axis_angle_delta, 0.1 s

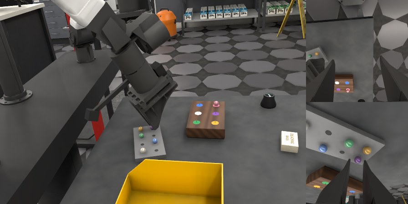R 352 -106 26, 37 25 -90, -57 82 0, 22. L 269 44 167, 6 -4 -100, 5 100 -3, 75. Camera 453 -651 363, -15 88 -45, 99 11 -10

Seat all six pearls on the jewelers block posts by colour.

right position: -0.1 0.0 -0.3; rotation: 0.04 0.63 -0.77 0.7; gripper: 2.2
left position: 0.0 0.0 0.0
